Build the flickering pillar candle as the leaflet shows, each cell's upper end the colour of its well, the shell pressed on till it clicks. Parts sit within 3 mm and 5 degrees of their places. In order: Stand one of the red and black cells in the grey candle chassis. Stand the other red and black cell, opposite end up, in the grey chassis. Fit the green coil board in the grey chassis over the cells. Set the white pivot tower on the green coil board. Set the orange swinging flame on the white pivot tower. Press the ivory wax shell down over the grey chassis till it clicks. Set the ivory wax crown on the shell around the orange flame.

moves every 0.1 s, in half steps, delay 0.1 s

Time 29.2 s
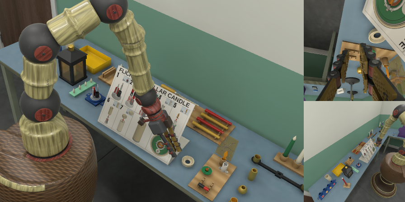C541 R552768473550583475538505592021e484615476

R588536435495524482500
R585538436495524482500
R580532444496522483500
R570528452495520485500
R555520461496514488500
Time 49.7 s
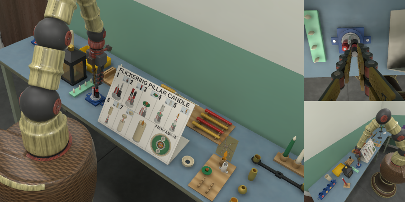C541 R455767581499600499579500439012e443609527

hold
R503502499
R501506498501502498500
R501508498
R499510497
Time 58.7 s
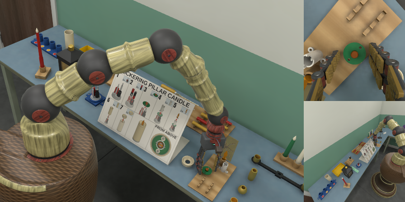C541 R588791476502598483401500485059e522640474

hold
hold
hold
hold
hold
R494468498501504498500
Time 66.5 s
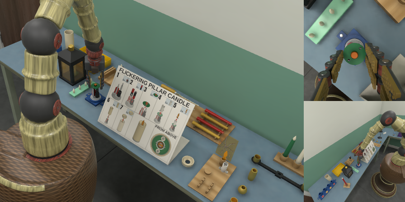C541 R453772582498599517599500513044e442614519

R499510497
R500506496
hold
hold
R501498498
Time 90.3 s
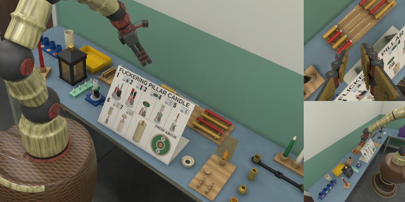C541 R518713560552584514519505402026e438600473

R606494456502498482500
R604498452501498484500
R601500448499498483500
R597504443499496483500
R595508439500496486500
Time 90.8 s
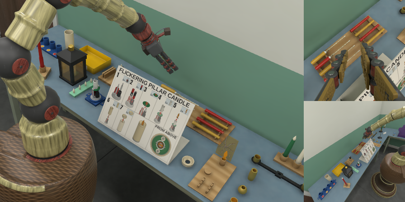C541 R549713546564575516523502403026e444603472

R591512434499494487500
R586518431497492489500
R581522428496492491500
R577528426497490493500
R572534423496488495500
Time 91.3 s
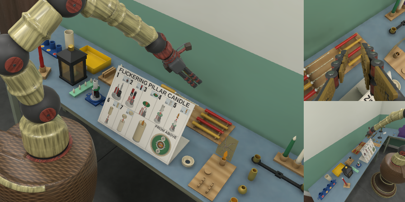C541 R570718530568571519529498404026e453608470

R566542418495486497500
R558548419496484500500
R549554418496482502500
R544560419497480505500
R539562418497478505500
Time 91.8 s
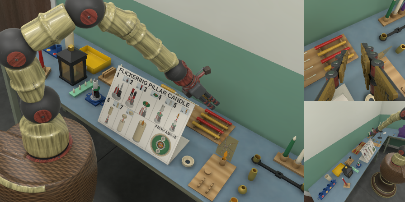C541 R587733507563573528545496411026e469612466

R534568420498476506500
R529572424500474504500
R528576430502472504500
R527580434503470502500
R528580444504470500500
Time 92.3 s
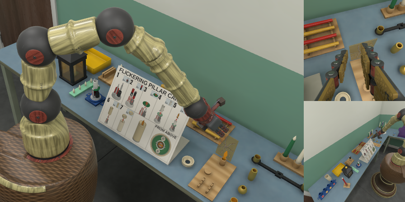C541 R596751489551575542565499424026e491624455

R527576458507472497500
R524560470507476493500
R516542482505482492500
R510520492503490495500
hold
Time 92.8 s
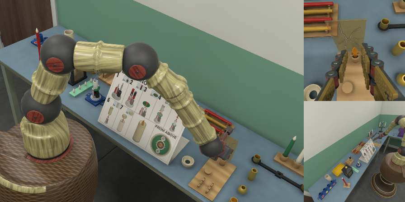C541 R602768480542571556580500440026e504641447

R498496499
hold
hold
hold
hold
hold
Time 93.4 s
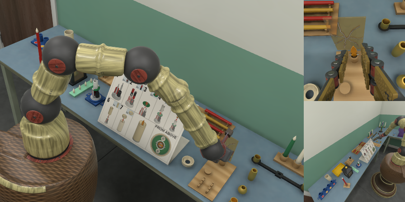C541 R603769480542571557580500440026e504641447

R496496500
hold
hold
hold
R501508503
R500518507
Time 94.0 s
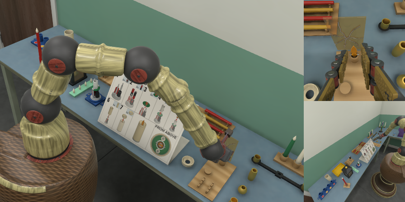C541 R603770481542571557580500440026e505641447

R500518507
R503512507500500500500
R505516508
R505524510
R505524510
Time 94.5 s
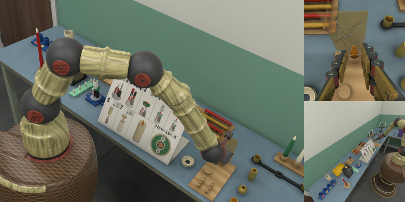C541 R604776483542571557580500441026e508646448

R504520509
R502510504
R499504502
hold
R498496499
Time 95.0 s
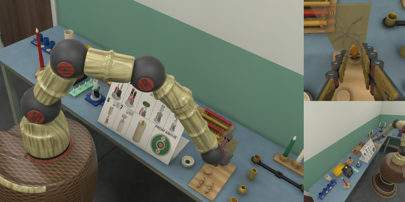C541 R605780485542571557580500441026e509649449

R498496499500500500485
hold
hold
hold
hold
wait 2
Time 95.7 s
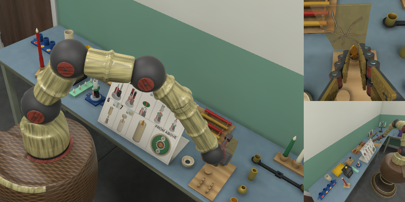C541 R605780485542571557580500441015e509649449

hold
hold
R498496499500500500496
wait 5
R497474498
R495452497
R493442496
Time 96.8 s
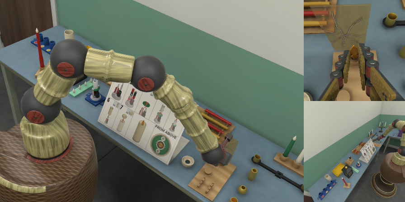C541 R605777484542571557580500440015e508646449

R490446496499502502500
R486434496497504505500
R478416493493508507500
R467404489492512509500
R461400490490512508500
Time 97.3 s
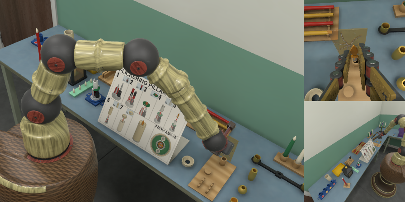C541 R602759483542574552577501436015e498629451

R462408507491510506500
R462420530495510504500
R461434558496508502500
R461442581
R459450595500500500500
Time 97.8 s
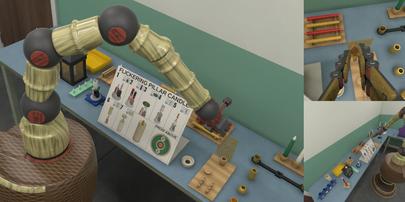C541 R591737493544579543571499429015e483611458

R455460597503498499500
R454466596506496499500
R452468595506496499500
R449472596506496499500
R447474596506494499500
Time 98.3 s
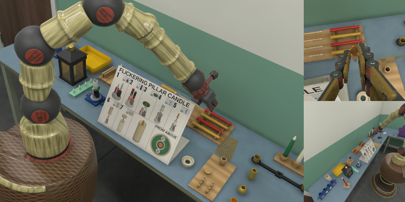C541 R581729517544577545572500430015e473605467

R442476596506494499500
R439478594506494499500
R436480590507494500500
R433482588507492500500
R430482586506492502500
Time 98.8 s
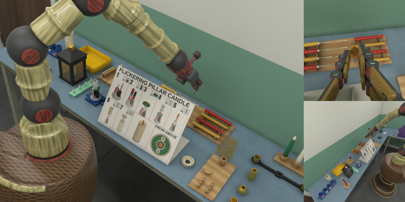C541 R563724545542574552576502435015e463603473

R426482584506492502500e476490523
R423486581506492502500e477492521
R420486578506492502500
R415490574506492502500
R413490571506494502500
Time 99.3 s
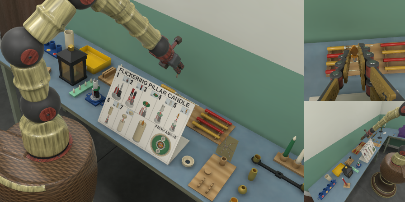C541 R543721567538572558580506440015e455602477

R410490568505494503500
R406492564505492503500
R404498558505492503500
R402500554505494503500
R399502548504496505500
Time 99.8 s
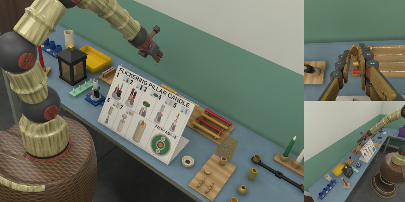C541 R521720582534571562582510444015e445604478

R396508541504496505500
R393512534502496504500
R393514527502496504500
R393518520501496503500
R394524511
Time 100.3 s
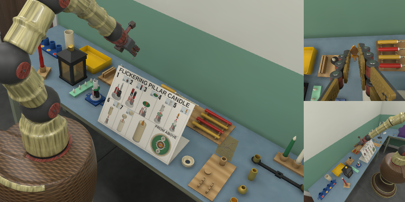C541 R493724593531570564583513446015e435610474

R395530502498500503500
R396534493
R400538482497500501500
R404544468495502497500
R412548456493504496500e484522488
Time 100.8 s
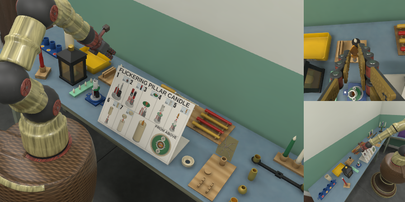C541 R465733592531572562583512445015e428620466

R422550448494506494500e488506500
R439548443495506492500e489498507
R455542441496506491500
R471530449496506491500
R484520462497504493500
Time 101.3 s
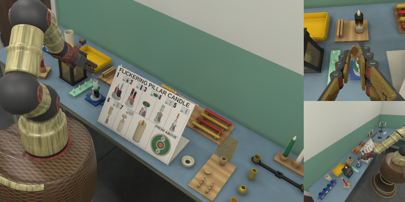C541 R446747577542571557580502440015e425623464

R496508481498502496500
R500502493
hold
hold
R502496497
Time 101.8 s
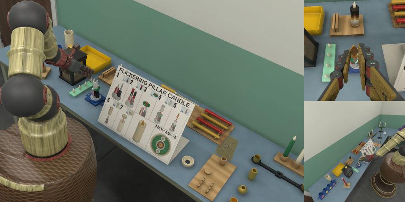C541 R446748575543571556579499439015e425623465

hold
R503496495
hold
hold
hold
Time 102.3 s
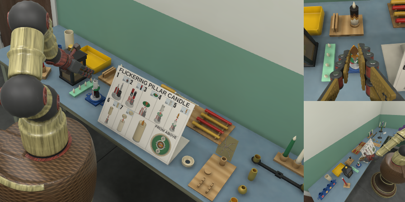C541 R446748574543571556579500439015e425623464

R514498511
R526500523
R525502525499498502500
R519500519
R511498512
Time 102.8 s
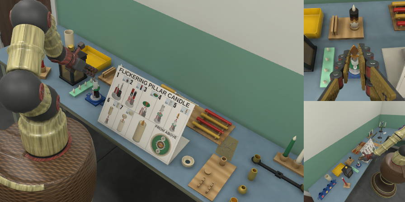C541 R450749579542572555580500440015e425624469

R507498504502500501500
R503504499
R501512498
R501524498
R501530498
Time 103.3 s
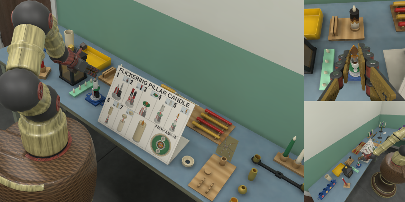C541 R451752580542571556580500439015e425626471

R502530497
R502524497
R500514496
R500506496
R501500498
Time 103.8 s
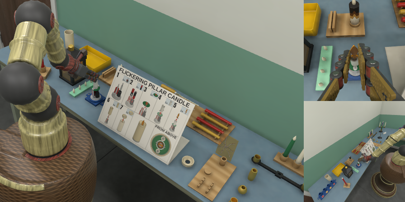C541 R451758580542571556580500440015e425628475

R501498498
hold
hold
R501496498500500500511
hold
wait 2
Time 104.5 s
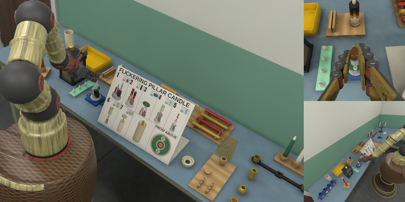C541 R451758580542572556580500440016e425628476

hold
hold
R496488488
R485470474
R473450469
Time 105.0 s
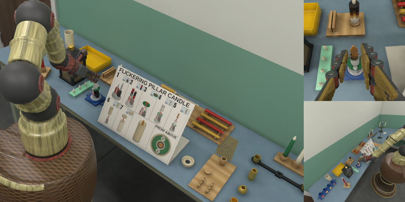C541 R450756578542571556580500440026e425625473

R462436471497498501500
R454428495492496502540
R450424527485492502540
R449428558482490503540
R450436575482488503540
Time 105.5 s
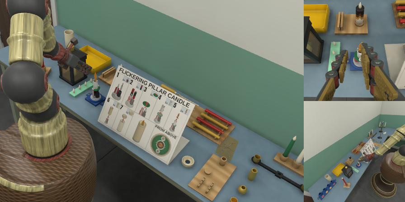C541 R438738581538577552583496444030e422608475

R453446586485488502540
R454458592487488501535
R458470597491488499500
R463482600496488500500
R464492602498488499500
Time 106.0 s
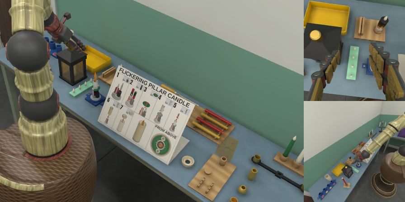C541 R426729604534582546588490453068e418603496

R467498602499488497500
R467502602502488497500
R468508603504490498500
R468512603504490498500
R469516601505488496500
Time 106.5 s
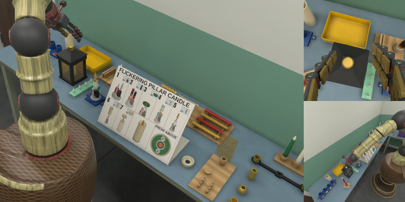C541 R416732635531582548592487463073e412613518

R469520601506488499500
R470524600504488500500
R472528601506488502500
R473532599505488503500
R473536596504486505500
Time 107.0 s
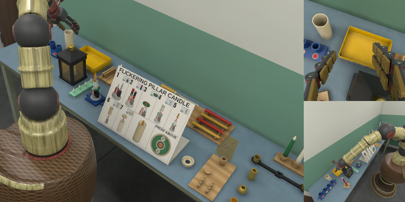C541 R408740663526581553595488472073e409629537

R473538596506486506500
R474542594507486507500
R475544593506486509500
R476544587505486510500
R480542577506486509500
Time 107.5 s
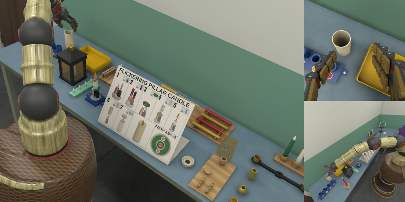C541 R401752686515581556598494483073e408652554

R485532561506488509500
R491522541506492506500
R495508523506496506500
R498500506
hold
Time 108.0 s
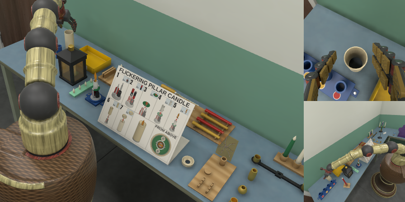C541 R397760700506580559600500490073e409665560

hold
hold
R507500497
R508502498
R507504497500500500500
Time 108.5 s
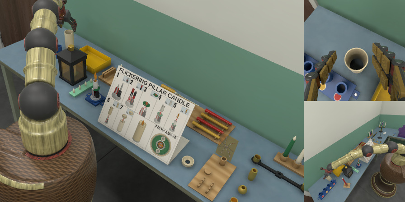C541 R398760700506580560600500490073e409666560

R505504496
R503506495
R502510494
R500520496
R502530497
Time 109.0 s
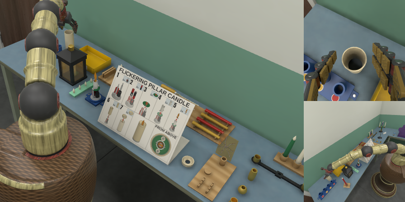C541 R398763700506580560600500490073e409669561

R502536497
R502536494
R500528496
R500520496
R500512496
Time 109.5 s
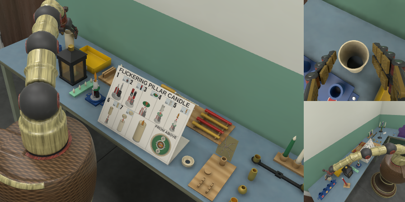C541 R398774700506580560600500490073e409675562

R500504496
R503500495
hold
hold
R500494496500500500471
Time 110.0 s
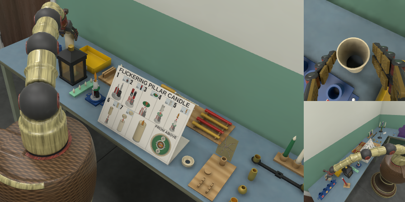C541 R398775700506580560600500490073e409676562

hold
hold
hold
hold
hold
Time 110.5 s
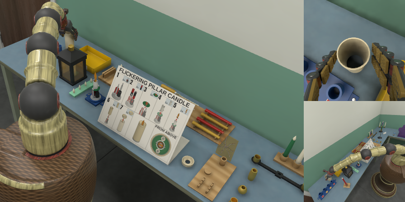C541 R398775700506580560600500490059e409676562

hold
hold
hold
hold
hold
